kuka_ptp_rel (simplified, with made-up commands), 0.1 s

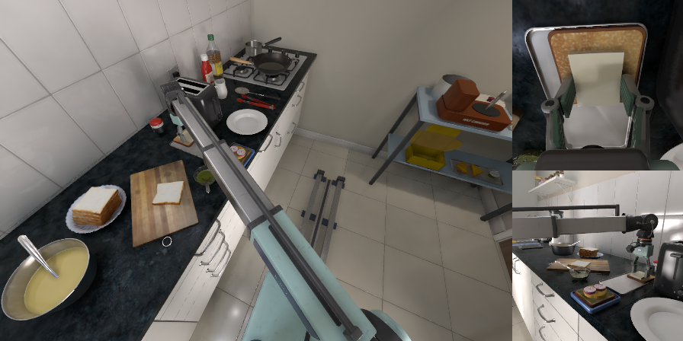R joints -58 95 248 248 0 -95 -30, 552 808 33, 0 0 -100, 100 -4 0, 55. Torso joints 586. Base. Camera 24 201 669, 57 25 -78, 41 -91 0

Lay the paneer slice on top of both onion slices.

PTP_REL {A1 0.03, A2 0.25, A3 -0.4, A4 -0.4, A5 0.00, A6 -0.24, A7 -0.03}
GRIP(54.1)
